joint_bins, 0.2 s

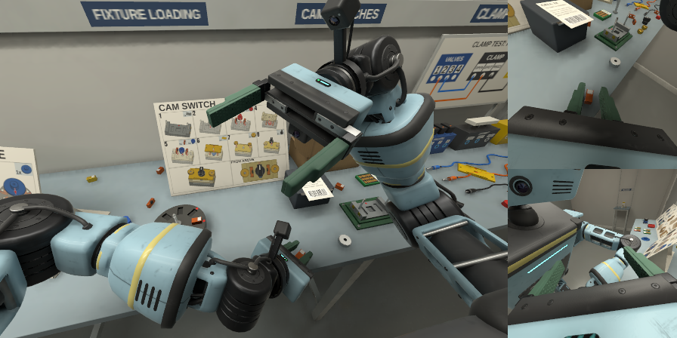R joints 86 26 -26 113 -50 78 -40, 350 -49 376, -45 87 -18, 86 48 19, 110. L joints 107 6 -109 118 15 -55 -97, 378 -172 46, 43 -71 -55, -86 -52 0, 27. Torso joints 422. Base. Head -12 40. Camera 189 -18 480, 75 -16 -64, -21 -98 0

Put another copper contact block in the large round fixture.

128 128 128 128 128 128 128 255 121 127 124 122 121 131 129 63 128 128 128 128 128 128
